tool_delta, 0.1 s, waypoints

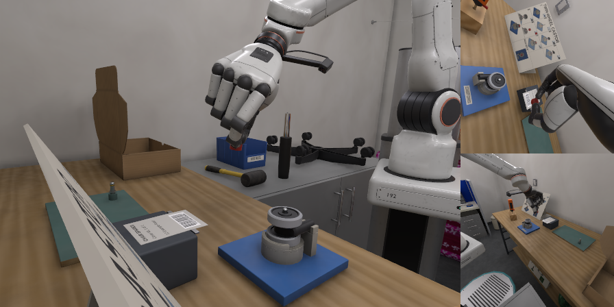R 8 95 513, -35 94 4, -23 -5 -97, 6, tips 24 46 155, 26 82 157, 9 64 89, -14 61 79, -31 59 72. Base. Camera 291, 1 21 98, 100 -3 0

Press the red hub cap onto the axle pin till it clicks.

R592527512497506482494t501506498i500496498m500499501r500500500l501500500 B500500500
